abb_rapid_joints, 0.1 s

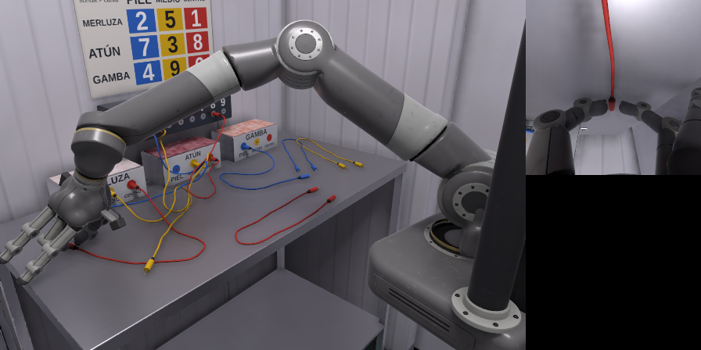R joints -28 51 39 74 -67 52 -48, 582 594 11, 37 27 -89, -45 89 9, 16, tips 0 -21 158, 30 125 157, 0 19 160, -30 125 157. Torso joints 681. Base. Camera -266 682 475, 76 -52 -39, -58 -82 -2
MoveAbsJ [-28.5,51.2,38.9,73.5,-66.9,52.0,-47.5], vmax, fine, tool0;
g_MoveTo 16.5;
Set_thumb [0.0,-20.8,157.5];
Set_index [30.3,124.8,156.9];
Set_middle [0.0,19.0,159.9];
Set_ring [-30.3,124.8,156.8];
Set_torso [680.6];
Set_base [0.0,0.0,0.0];

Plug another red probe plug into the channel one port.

MoveAbsJ [-28.6,51.5,38.7,73.6,-67.0,51.5,-47.1], vmax, fine, tool0;
g_MoveTo 16.4;
Set_thumb [0.0,-21.1,157.9];
Set_middle [0.0,19.1,160.1];
Set_ring [-30.3,124.7,157.4];
